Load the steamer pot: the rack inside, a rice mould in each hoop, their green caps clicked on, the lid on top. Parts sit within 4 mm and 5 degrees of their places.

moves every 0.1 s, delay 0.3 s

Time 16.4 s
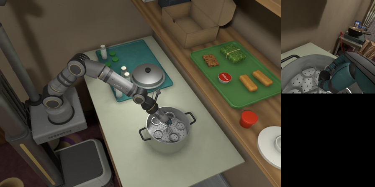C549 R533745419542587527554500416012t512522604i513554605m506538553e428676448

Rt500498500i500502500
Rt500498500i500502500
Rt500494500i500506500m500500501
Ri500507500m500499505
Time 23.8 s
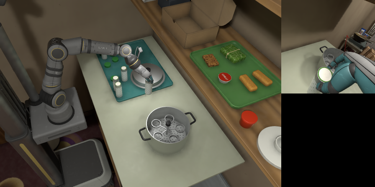C549 R510724470526594522562501422022t513516605i513562605m506537553e404665461

R539504450499508500500
R536514454500506500500
R528526463500504499500
R520533474500503499500
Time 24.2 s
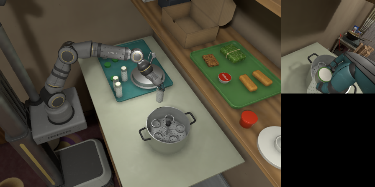C549 R525720452529594519553501415022t513516605i513562605m506537553e417671462

R510532486
R505526494
R501514498
hold
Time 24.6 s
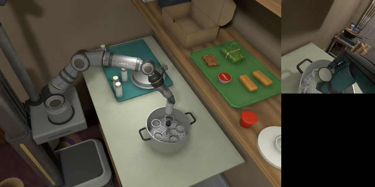C549 R536728438529594517547501412022t513516605i513562605m506537553e429679459

hold
hold
hold
hold
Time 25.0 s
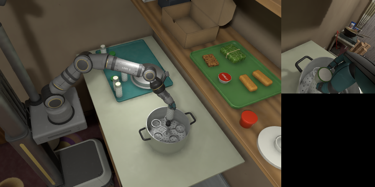C549 R537735436530594516547500412022t513516605i513562605m506537553e431682459

R499499500
hold
hold
hold
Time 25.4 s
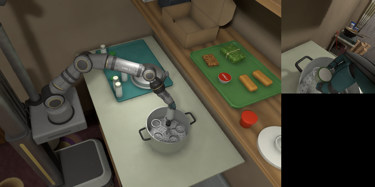C549 R537735436530594516547500412022t513516605i513562605m506537553e431682459

R499506501
R499511501500500499500
R499516501
R500518500
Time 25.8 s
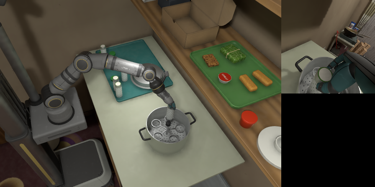C549 R537735436530594516547500412022t513516605i513562605m506537553e431681459

R500523500
R500526500
R499527500
R500524500t501513497i501487497
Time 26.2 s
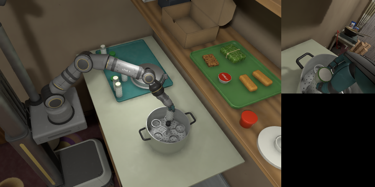C549 R537740437531594516547500412022t513516605i513562605m506537553e431682460

R500517499t500504499i500495499
R500509500t500499500i500501500
Rt500499500
Rt500499500i500502500
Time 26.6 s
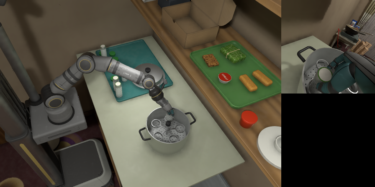C549 R537750437531594516547500412022t513515605i513562605m506537553e433685462

Rt500498500i500502500
Rt500495500i500506500m500500501
R500500499t500493500i500508500m500499505
Ri500506500m500498506
Rt500497500m500499506
